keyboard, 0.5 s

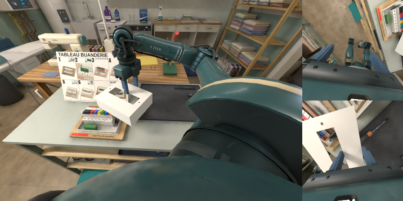R -92 304 397, 0 100 -1, 54 1 84, 55. L -334 169 24, 0 100 0, 71 0 71, 110. Base. Head -45 44. Camera 496, 0 70 72, 100 0 0

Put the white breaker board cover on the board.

R> a121 r1 s9 q25 x10
